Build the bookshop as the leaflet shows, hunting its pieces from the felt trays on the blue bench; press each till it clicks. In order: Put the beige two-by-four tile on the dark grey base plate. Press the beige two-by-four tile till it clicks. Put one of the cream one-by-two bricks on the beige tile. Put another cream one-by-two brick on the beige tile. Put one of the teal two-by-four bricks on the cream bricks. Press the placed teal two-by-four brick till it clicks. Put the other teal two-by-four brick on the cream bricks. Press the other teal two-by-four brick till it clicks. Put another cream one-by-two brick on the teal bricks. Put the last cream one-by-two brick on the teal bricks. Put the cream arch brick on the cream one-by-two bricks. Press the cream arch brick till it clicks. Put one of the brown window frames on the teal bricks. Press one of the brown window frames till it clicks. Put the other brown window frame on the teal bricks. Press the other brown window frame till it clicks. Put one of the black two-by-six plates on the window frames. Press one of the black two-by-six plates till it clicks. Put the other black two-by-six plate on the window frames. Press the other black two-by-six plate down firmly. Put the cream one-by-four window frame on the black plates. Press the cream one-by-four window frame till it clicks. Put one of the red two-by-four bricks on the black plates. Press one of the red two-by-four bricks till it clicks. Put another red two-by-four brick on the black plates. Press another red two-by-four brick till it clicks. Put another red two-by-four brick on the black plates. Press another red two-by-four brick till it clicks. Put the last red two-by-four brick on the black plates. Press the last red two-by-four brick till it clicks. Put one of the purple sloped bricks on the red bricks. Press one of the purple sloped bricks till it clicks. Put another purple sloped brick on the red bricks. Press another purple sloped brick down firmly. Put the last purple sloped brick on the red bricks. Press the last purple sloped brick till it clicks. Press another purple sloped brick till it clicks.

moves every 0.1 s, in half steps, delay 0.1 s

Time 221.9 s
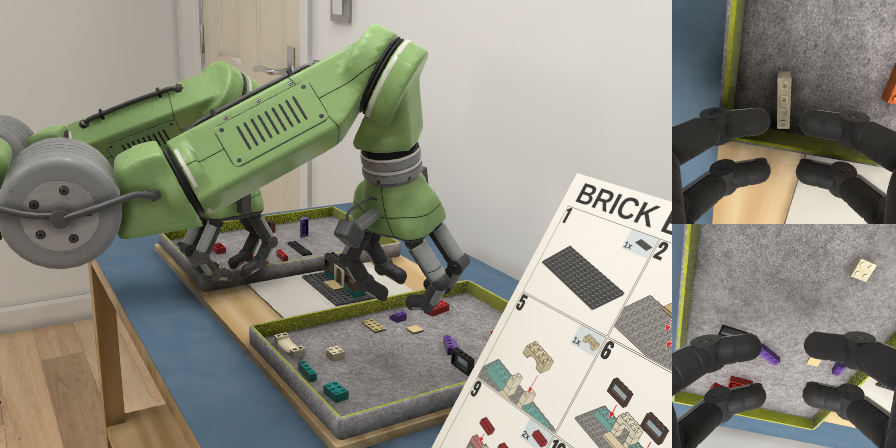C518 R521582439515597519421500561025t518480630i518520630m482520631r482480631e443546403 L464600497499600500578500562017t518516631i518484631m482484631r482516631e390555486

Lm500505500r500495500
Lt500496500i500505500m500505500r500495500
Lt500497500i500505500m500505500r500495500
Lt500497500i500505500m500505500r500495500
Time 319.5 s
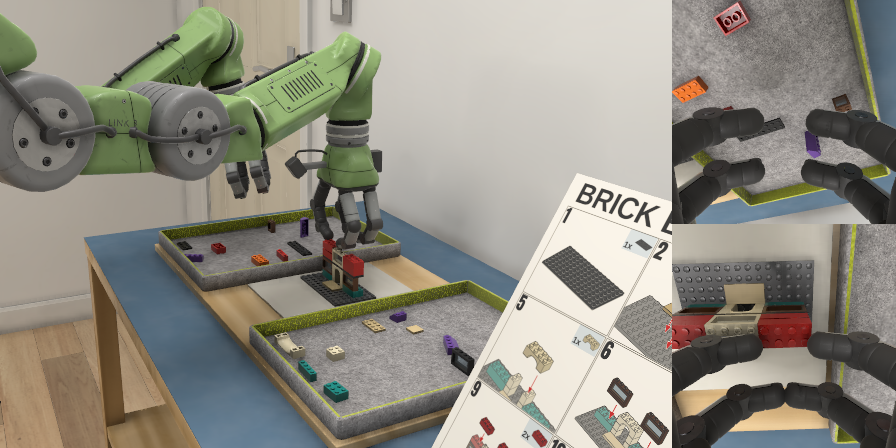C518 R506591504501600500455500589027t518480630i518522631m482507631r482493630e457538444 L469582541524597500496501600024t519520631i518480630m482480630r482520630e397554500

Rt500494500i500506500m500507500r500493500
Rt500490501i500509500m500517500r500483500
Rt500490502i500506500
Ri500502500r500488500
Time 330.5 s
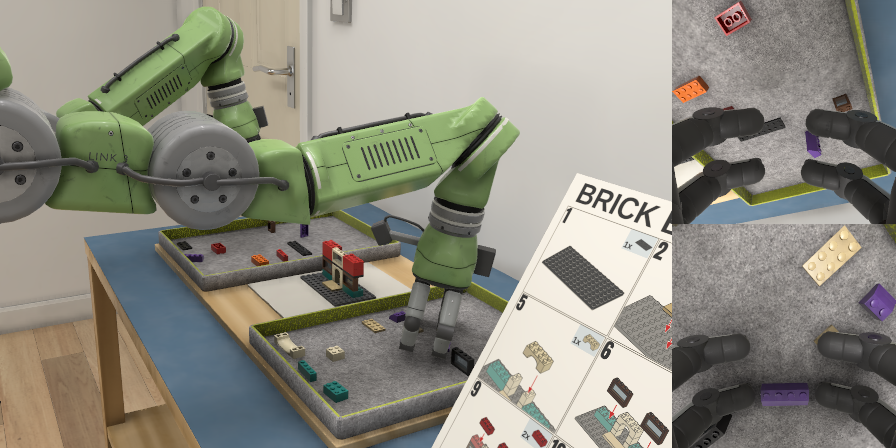C518 R529603452483598504520500598038t518474631i518527630m482527630r482473630e469542418 L469582541524597500496500600024t519520631i518480630m482480630r482520630e397554500

Ri500495500m500495500r500505500
Ri500495500m500495500r500505500
Rt500501500i500495500
Rt500502500i500495500m500501500r500499500
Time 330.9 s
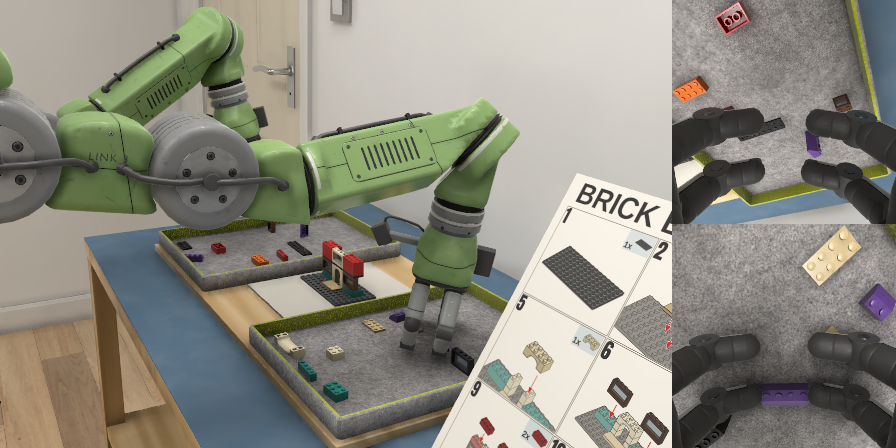C518 R529603452483598504520500598027t518479631i518521630m482523631r482478631e469542418 L469582541524597500496500600024t519520631i518480630m482480630r482520630e397554500

Rt500503500i500495500m500501500r500499500
Rt500503500i500495500
Rt500503500i500495500
Rt500503500i500495500
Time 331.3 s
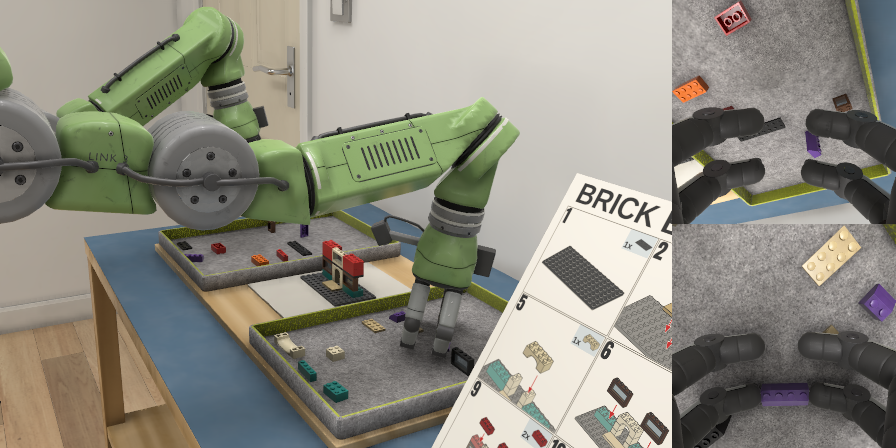C518 R529603453483598504520500598018t518482631i518516630m482523630r482477630e469542418 L469582541524597500496500600024t519520631i518480630m482480630r482520630e397554500

Rt500503500i500495500
Rt500503500i500495500
Ri500495500
Rt500503500i500495500
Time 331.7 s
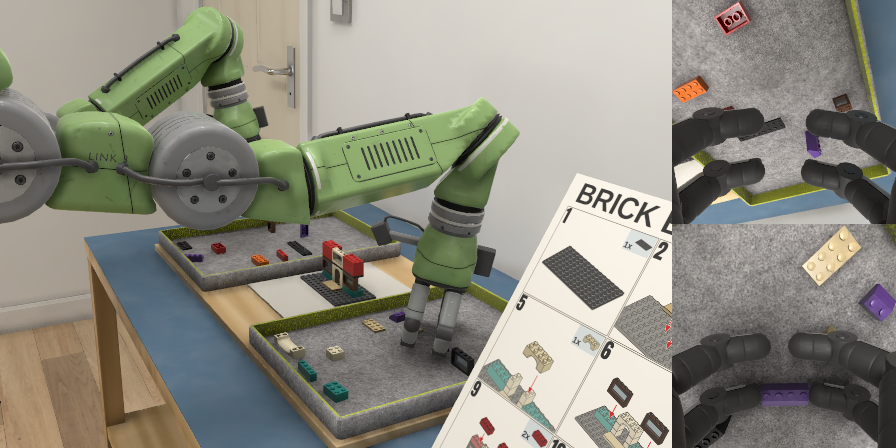C518 R529603452483598504520500598009t518485631i518510630m482523630r482477630e469542418 L469582541524597500496500600024t519520631i518480630m482480630r482520630e397554500

Ri500495500
Rt500503500
Rt500503500
hold
Rt500503500
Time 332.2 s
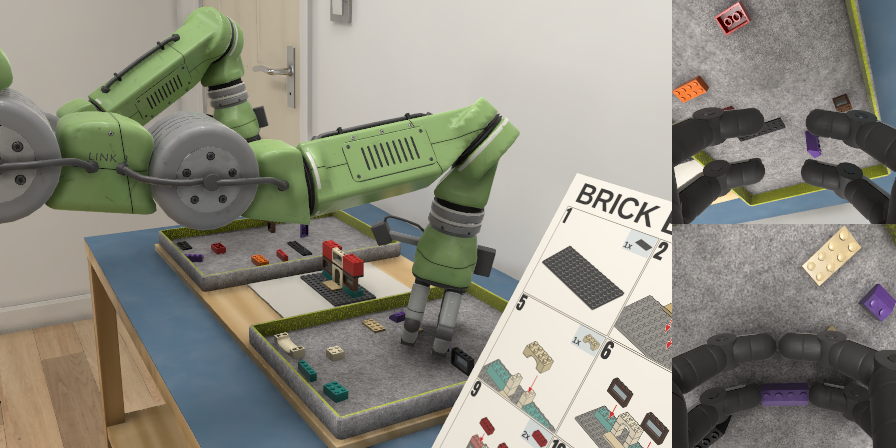C518 R529603452483598504520500598000t518489631i518505630m482523630r482477630e469542418 L469582541524597500496500600024t519520631i518480630m482480630r482520630e397554500

Rt500503500
hold
Rt500503499i500499500
Rt500503499
hold
Rt500503499
hold
Rt500500498i500497498m500497499r500502499
Rt500500498i500496497r500503499
Rm500496499
Ri500496498m500497499r500503499
hold
hold
hold
hold
hold
hold
hold
hold
Ri500498499
hold
Rt500501499
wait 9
R498494499
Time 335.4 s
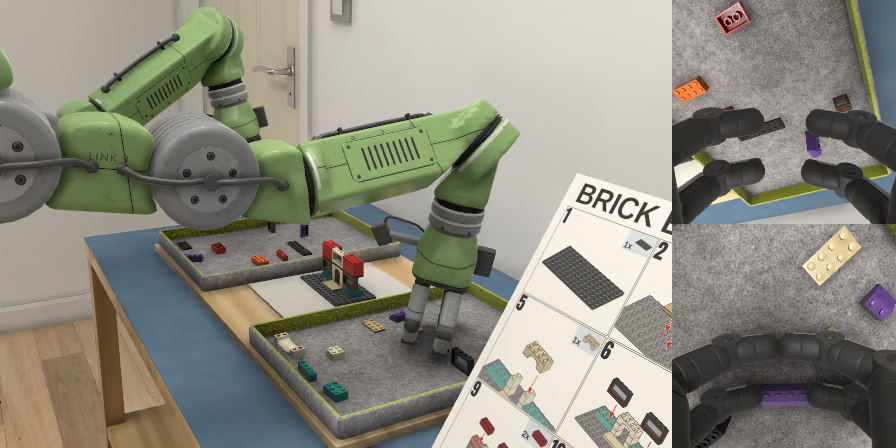C518 R529603452483598504520500598000t518491630i518504630m482522630r482478630e469542418 L469582541524597500496500600024t519520631i518480630m482480630r482520630e397554500

R498488499
R498478499
R498470499
R498466499
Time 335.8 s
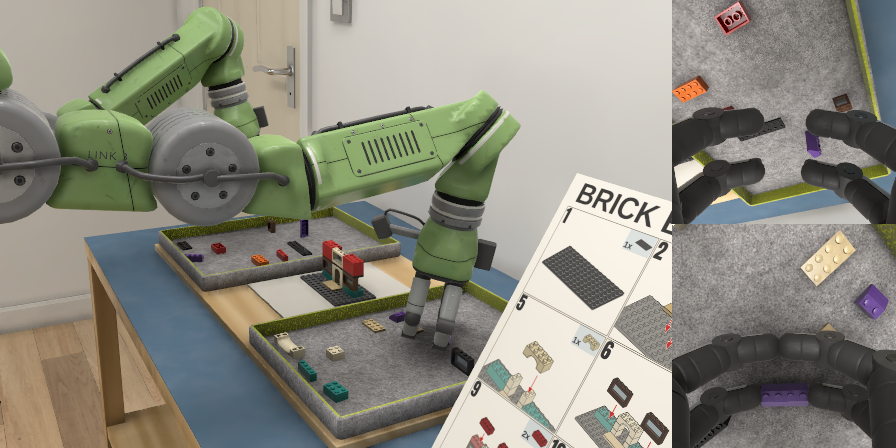C518 R529600453483598504520500598000t518491630i518504630m482522630r482478630e469541418 L469582541524597500496500600024t519520631i518480630m482480630r482520630e397554500

R496468498
R498480499
hold
R498498499
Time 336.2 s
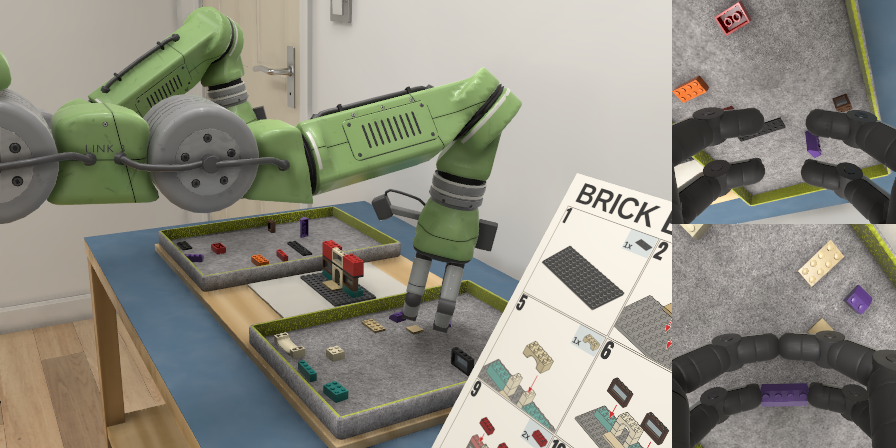C518 R529595453483598504520500598000t518491630i518504630m482522630r482478630e469538418 L469582541524597500496500600024t519520631i518480630m482480630r482520630e397554500

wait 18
Rt500502499
hold
hold
hold
hold
hold
hold
hold
hold
hold
hold
Rt500501499
hold
hold
hold
hold
hold
hold
hold
hold
hold
hold
R484492505500484500500
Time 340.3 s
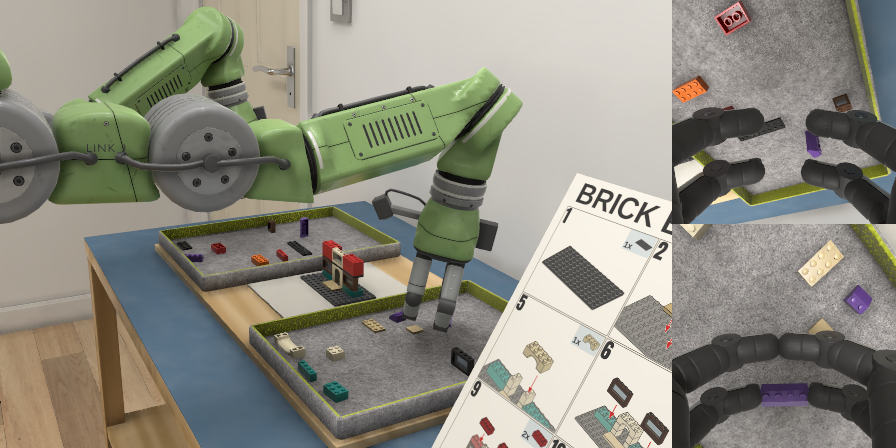C518 R529595453483598504520500598000t518491630i518504630m482522630r482478630e469538418 L469582541524597500496500600024t519520631i518480630m482480630r482520630e397554500

R468484515500466500500
R448478527500444500500t500502499
R434476536500428500500
R425482540500418500500e456492520
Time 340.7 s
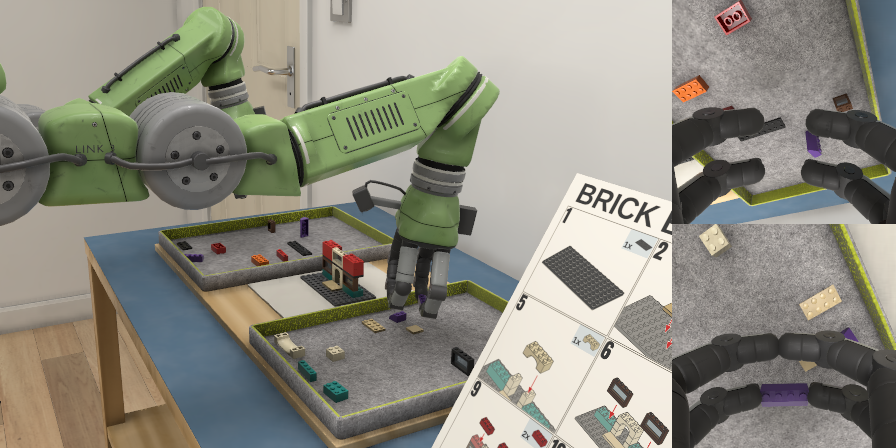C518 R522592456483598499492500600000t518491630i518504630m482522630r482478630e466538420 L469582541524597500496500600024t519520631i518480630m482480630r482520630e397554500

R423488541500416500500
R422498538499416502500
R422510538499414502500
R425516540499414502500
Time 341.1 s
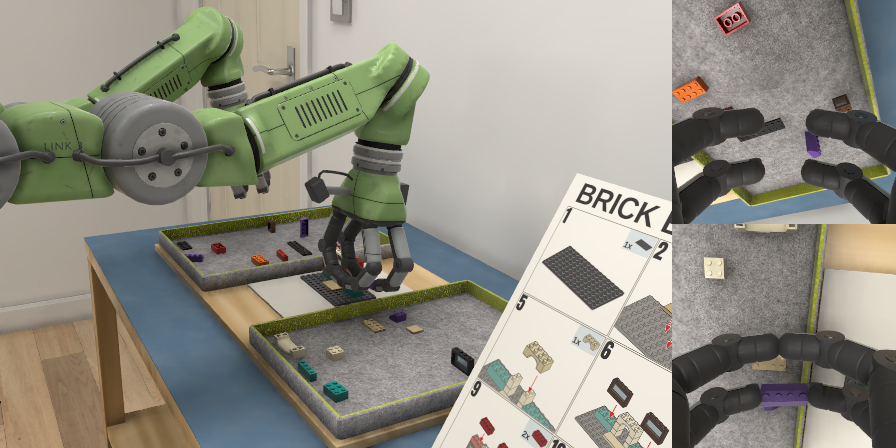C518 R506591464487599489437500578000t518491630i518504630m482522630r482478630e456538423 L469582541524597500496500600024t519520631i518480630m482480630r482520630e397553500

R425524540499416502500
R426532539499418502500
R431536534502424501500
R443532527502438501500
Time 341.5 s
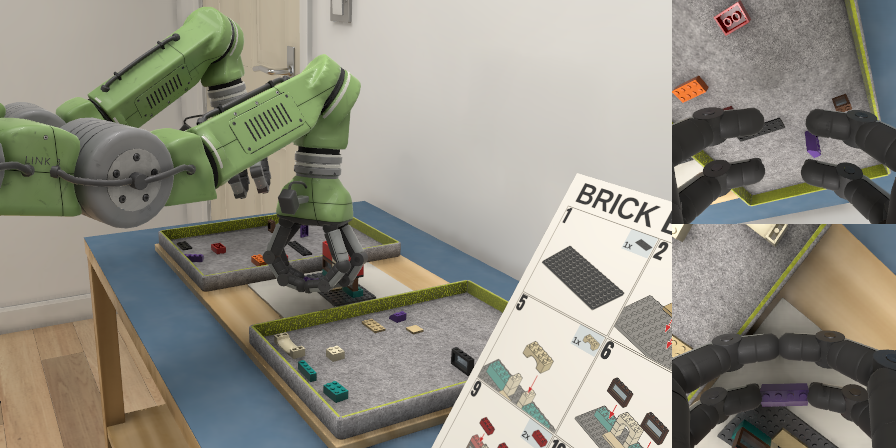C518 R492596473495598483404500529000t518491630i518504630m482522630r482478630e446545425 L469582541524597500496500600024t519520631i518480630m482480630r482520630e397553500

R461526518500458500500
R479524510500478500500
R493522501
R499514497t500497500i500504500m500499500r500501500
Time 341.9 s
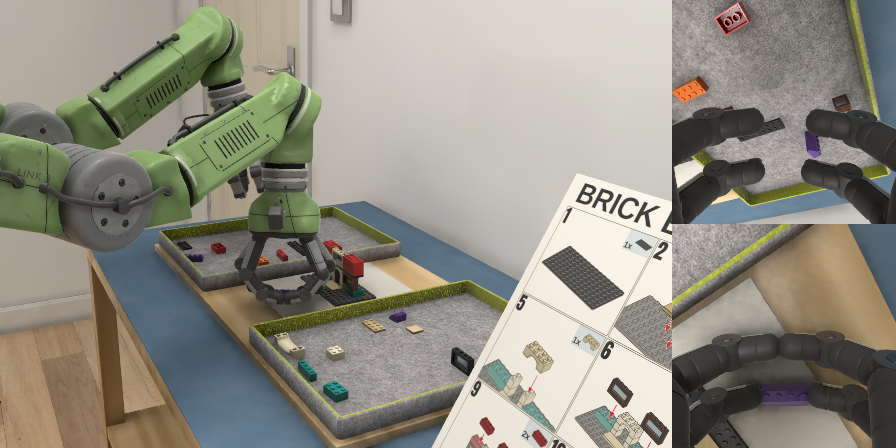C518 R485602476499598482400500503000t518491630i518504630m482522630r482478630e441552426 L469582541524597500496501600024t519520631i518480630m482480630r482520630e397553500

Rt500488502i500515501m500502500r500498500
Rt500484501i500521501m500504501r500496501
Rt500486501i500519501
Rm500504501r500496501
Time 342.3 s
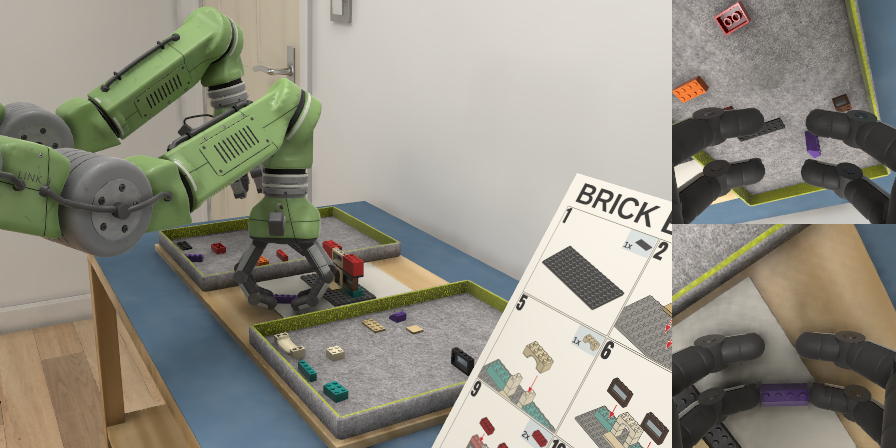C518 R485603476499598482400500503024t518479631i518519631m482524630r482476630e440553425 L469582541524597500496500600024t519520631i518480630m482480630r482520630e397553500

Rt500497500
Rm500504501r500497501
Rt500500499
Rr500497501
R498498499
R498484499
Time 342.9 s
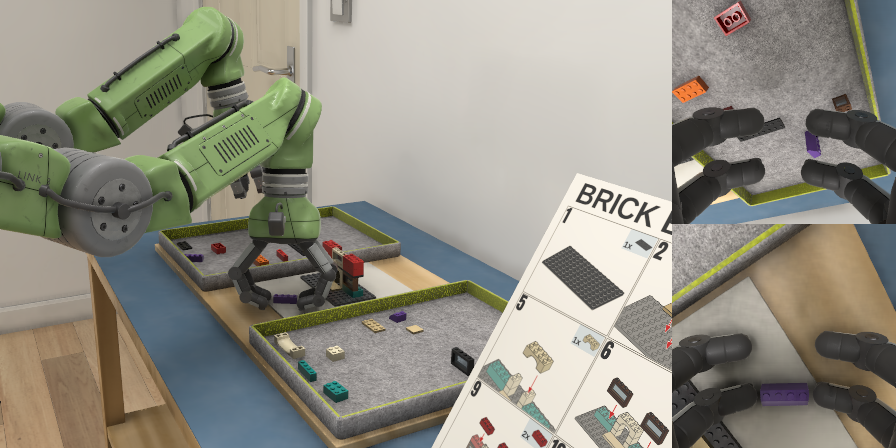C518 R485603476499598482400500503037t518474630i518527631m482527630r482474630e440553425 L469582541524597500496501600024t519520631i518480630m482480630r482520630e397553500

R498470499
R501462498m500499500r500501500
R499466497
R499476497
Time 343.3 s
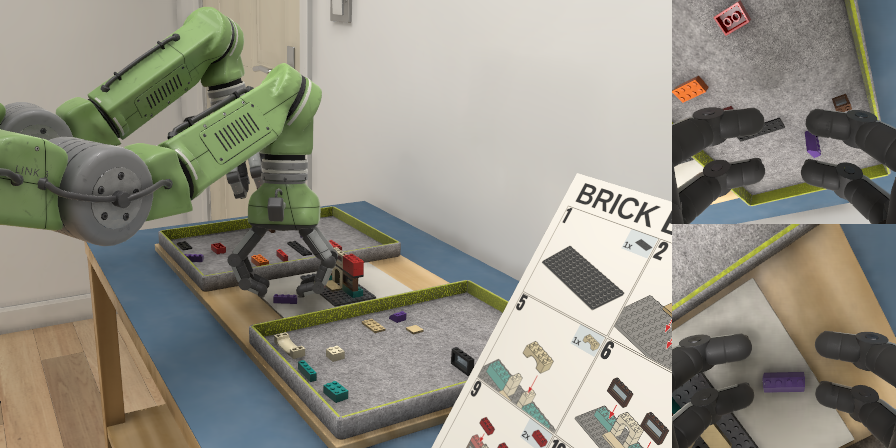C518 R485598476499598482400500503037t518474630i518527631m482528631r482472631e441550425 L469582541524597500496501600024t519520631i518480630m482480630r482520630e397553500

hold
hold
hold
R512490486504506500500t500504500i500494499m500494499r500506499 L504498479502514501500t500505500i500495500m500495500r500506500
R524480470508512497500e502488479 L509498457505532503500t500508500i500492500m500492500r500508500e502502496
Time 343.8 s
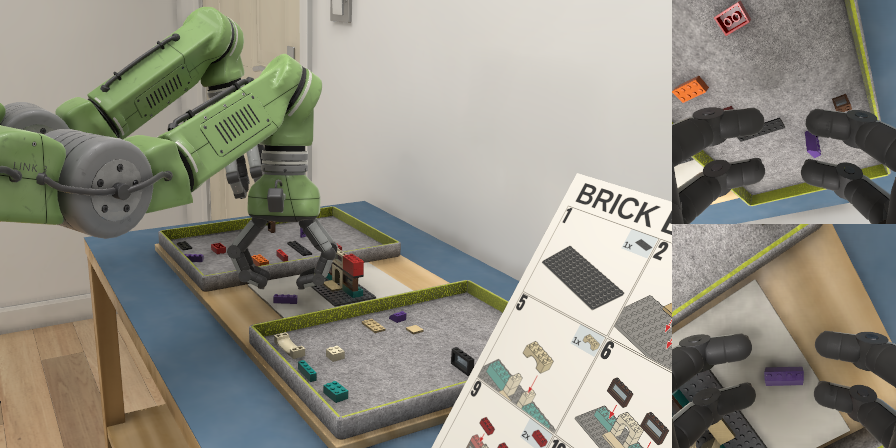C518 R485596476499598482400500503037t518474630i518527631m482527631r482473631e441548426 L469582541524597500496501600024t519520631i518480630m482480630r482520630e397553500

R543468450514522494500 L517500428508552506500
R556460434520528492500t500502500i500497500m500496500r500504500 L524502409510566507500
R570460421522534491500t500502500r500502500 L528508393509578509500
R574462417524538492500t500502500 L528510389509584509500
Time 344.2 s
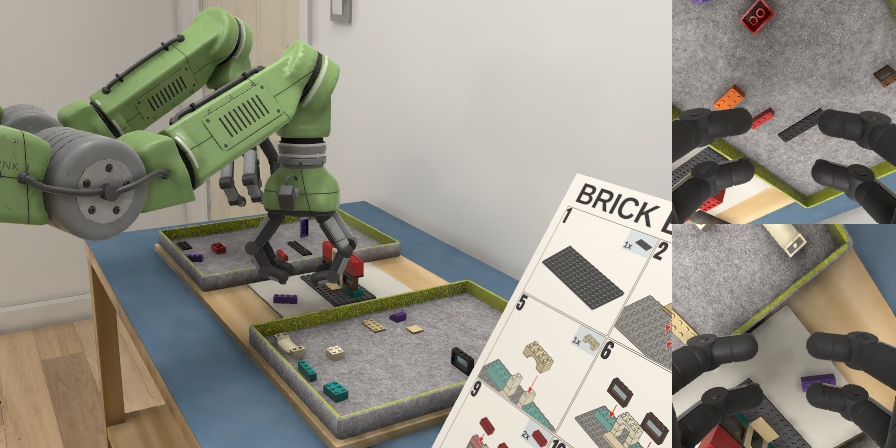C518 R493590468501600492401502517028t518478630i518521630m482522630r482479630e441547419 L472583529520598498529496596039t519528631i518473630m482473630r482527630e398553496

R579468412525540490500t500500499i500496499m500497499r500503499 L528516389508584511500
R578472414525540490500t500501500i500499500m500500501r500501500 L527522390508582511500
R573482419523538490500m500501500 L529526391509582509500
R565488426521534490500r500499501 L526530392509582509500
